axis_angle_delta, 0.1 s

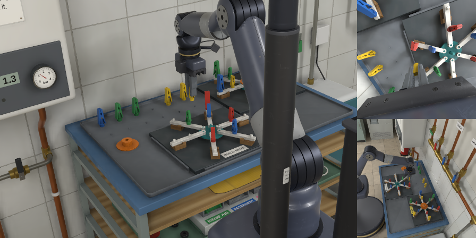R 607 -79 119, 1 0 -100, -100 -1 -1, 11. Base. Camera -599 648 772, 77 -43 -47, -51 -86 -6

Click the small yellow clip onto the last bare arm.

position: -5.1 3.6 1.7; rotation: 0.56 0.83 0.03 0.3; gripper: 0.0
